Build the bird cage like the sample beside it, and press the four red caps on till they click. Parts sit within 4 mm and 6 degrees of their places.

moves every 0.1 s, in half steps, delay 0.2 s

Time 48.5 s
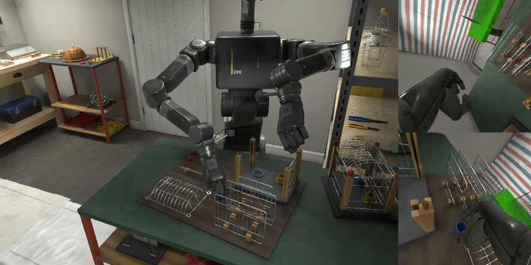C528 R511675472516597515521512403041t515519625i524575626m507574625r490540566l478539560e446607545 L564613436547586480554490584005t517467606i518439608m507456574r490459566l478461560e613566516

R499516498
hold
hold
hold
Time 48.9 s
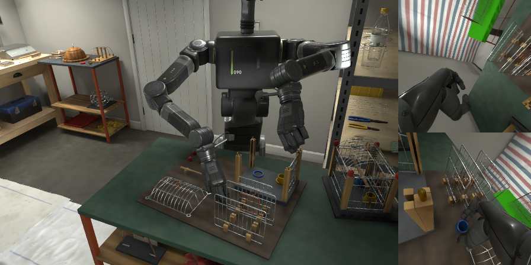C528 R511678471516597515522512403041t515519625i524575626m507574625r490540566l478539560e447609545 L564613436547586480554490584005t517467606i518439608m507456574r490459566l478461560e613566516

Rt500503500i500496500m500497500
Rt500506500i500494500m500495500
Ri500494500m500495500
Rt500505500i500494500m500495500
Rt500504500i500494500m500495500
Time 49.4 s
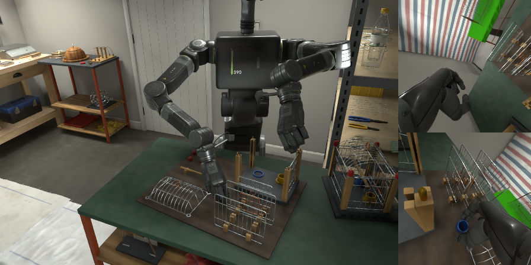C528 R511679472516597515522512403033t515523625i524570626m507571625r490540566l478539560e447609545 L564613436547586480554490584005t517467606i518439608m507456574r490459566l478461560e613566516

Rt500501500i500494500m500495500
Rt500503499i500497499m500499499
Rt500509498i499496499m499498499r500500499l501500499
Rt501516496i499495498m499496498r500500497l501500497
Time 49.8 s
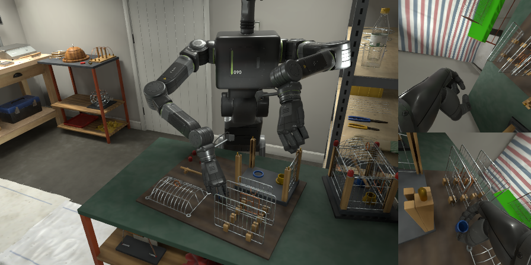C528 R511678471516597515522512403027t515524625i524565626m507566626r490540566l478539560e447609545 L564613436547586480554490584005t517467606i518439608m507456574r490459566l478461560e613566516

Rt501516496i499493498m499494498
R497500499t502515496i499491497m500493497r500500497l501500497
R497490499m500493498r500500497l501500497
R497474497
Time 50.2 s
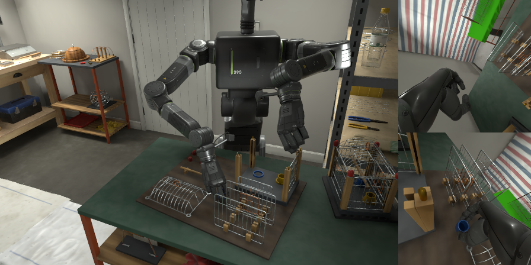C528 R511678472516597515522512403025t515527624i524566626m506567625r490540563l479539557e447609545 L564613436547586480554490584005t517467606i518439608m507456574r490459566l478461560e613566516

R498446496r500500497l500500498
R499422498r500500497l500500498
R499398498
R497388499r500501498l500501498
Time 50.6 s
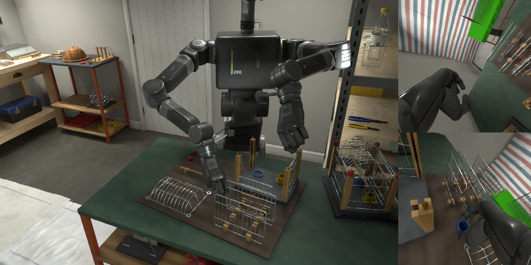C528 R511672472516597515522511403025t515526624i524565625m506566625r490540560l479539554e445607545 L564613436547586480554490584005t517467606i518439608m507456574r490459566l478461560e613566516

R500380500
R505382502502498499500
R521392513502492499500r499501499l500501499
R536404524501484502500
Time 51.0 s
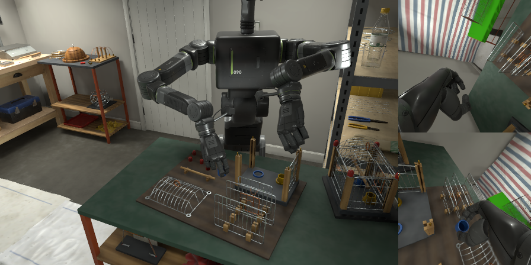C528 R511649472516598515522511403025t515526624i524565625m506566625r491541558l479540552e442597544 L564613436547586480554490584005t517467606i518439608m507456574r490459566l478461560e613566516

R556430542501476502500
R574458552500470500500r500501499l500501499
R587494563502466499500
R590520564502464499500
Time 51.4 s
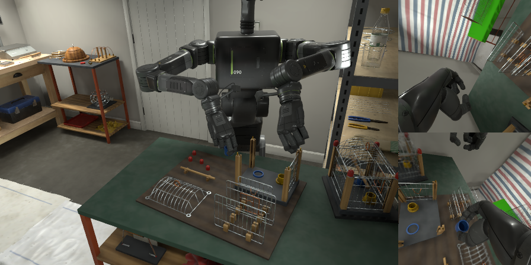C528 R519633478514598517532512406025t515526624i524565625m506566625r490541557l478541551e442589542 L564613436547586480554490584005t517467606i518439608m507456574r490459566l478461560e613566516

R590546564502464499500
R583560559502466499500
R571578551502472499500
R556590542500476500500
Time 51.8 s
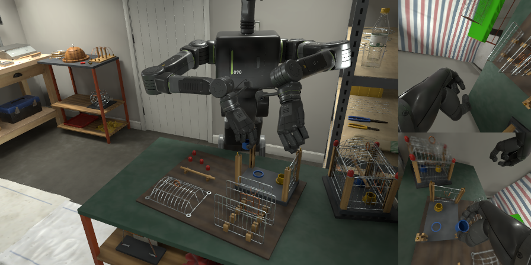C528 R537637490509598520553512416025t515526624i524565625m506566625r490542556l478542551e448590539 L565613436547586480554490584005t517467606i518439608m507456574r490459566l478461560e613566516

R540604529500482500500
R526610520500488500500
R513606510
R505592502499498498500
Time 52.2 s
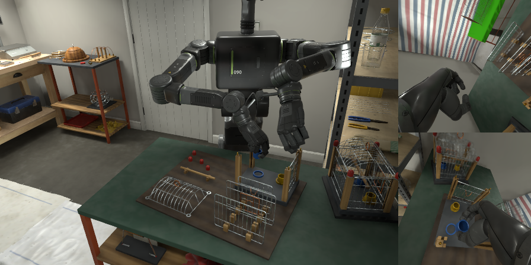C528 R548654498506597522565513425025t515526624i524565625m506566625r490542556l478542551e455599536 L565613436547586480554490584005t517467606i518439608m507456574r490459566l478461560e613566516

R499564498
R497544499
R497520499
hold
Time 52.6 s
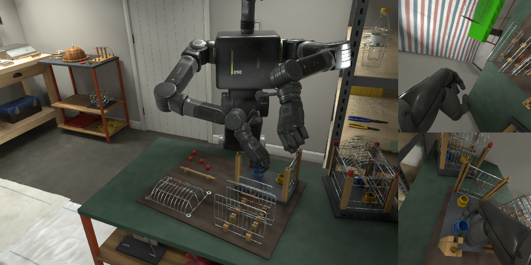C528 R549670499506597522567512427025t515526624i524565625m506566625r490542556l478542551e458608538 L564613436547586480554490584005t517467606i518439608m507456574r490459566l478461560e613566516

hold
hold
R499500498497500499500
R499502498495500498500
R499506498
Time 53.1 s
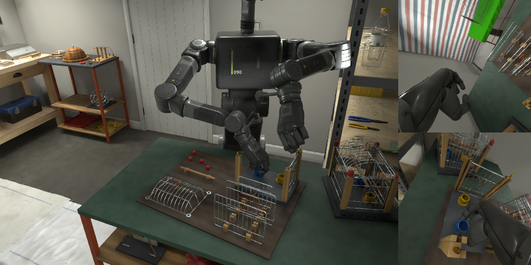C528 R549672499506598521567512427025t515526624i524565625m506566625r490542556l478542551e458610538 L564613436547586480554490584005t517467606i518439608m507456574r490459566l478461560e613566516

R499510498
R499510498500500500500
R499510498
hold
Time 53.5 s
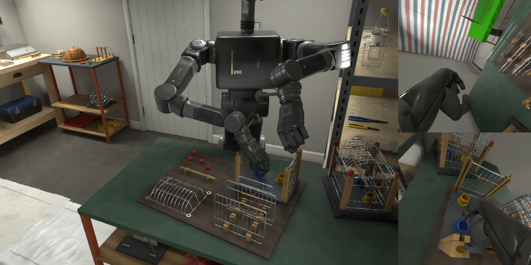C528 R549673499507598519567510426025t515526624i524565625m506566625r490542556l478542551e458610539 L564613436547586480554490584005t517467606i518439608m507456574r490459566l478461560e613566516

hold
R497502499
hold
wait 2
Rt501511497i498493498m500495498r500501500
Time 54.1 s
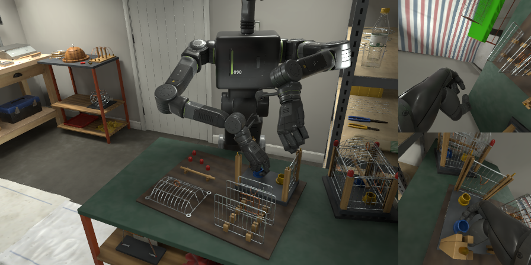C528 R550674499506598519567510426025t515526624i524565625m506566625r490542556l478542551e458611539 L565613436547586480554490584005t517467606i518439608m507456574r490459566l478461560e613566516

Rt500504499i499498499m500498499
Rt500499500i500501500m500501500r500499500
Rt500499500i501501500m500502500r500499500
Rt500499500i501502500m500502500
Rt500498500i500502500m500503500
Rt500495500i500506500m500505500r500500501l500499501
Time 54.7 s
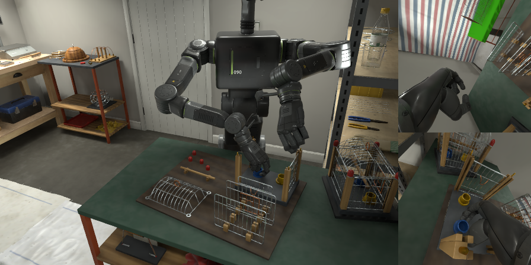C528 R550674499506598519567510426028t515524624i524567625m506568625r490542556l478542550e458611539 L564613436547586480554490584005t517467606i518439608m507456574r490459566l478461560e613566516

Rt500496500r500498503l500499503
Rt500498500i500504500r500499506l501497504
Ri499501500r500499504l501498505
Rr500500503l500499503
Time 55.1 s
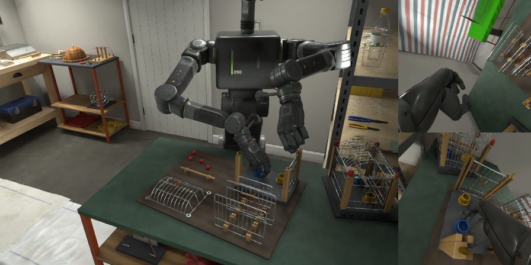C528 R550674499506598519567510426035t515521624i524571625m506572625r490542557l478541551e458611539 L564613436547586480554490584005t517467606i518439608m507456574r490459566l478461560e613566516

Rr500500502l500500502
Rr500500502l500500502
Rr500500502
R497498497r500500502l501500502
R497490497r500500502
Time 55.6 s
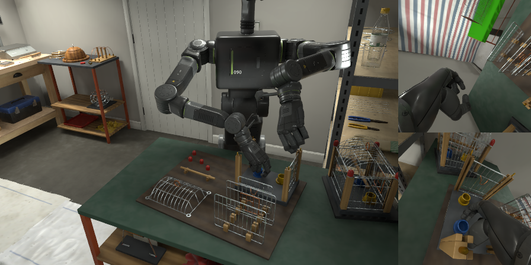C528 R550674499506598519567510426038t515520624i524573625m506573625r490540563l478539556e458611539 L564613436547586480554490584005t517467606i518439608m507456574r490459566l478461560e613566516

R497476497r500500502l500500502
R499454498l500500501
R499432498
R499414498
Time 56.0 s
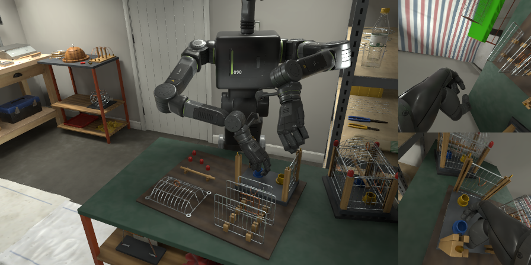C528 R549671499506598519567510426038t515520624i523573625m506573625r490540566l479539559e458610539 L564613436547586480554490584005t517467606i518439608m507456574r490459566l478461560e613566516

R497404499
R497408497
R497422497
R499444498
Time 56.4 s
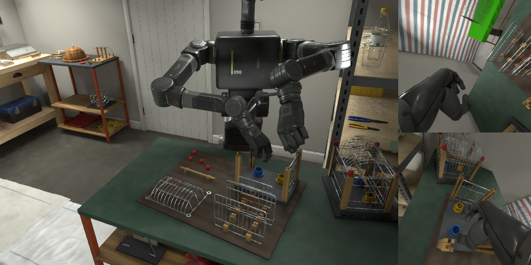C528 R550654499507598519567510426038t515520624i523573625m506573625r490540566l479539559e456602537 L564613436547586480554490584005t517467606i518439608m507456574r490459566l478461560e613566516

R499466498
R497486499
hold
hold
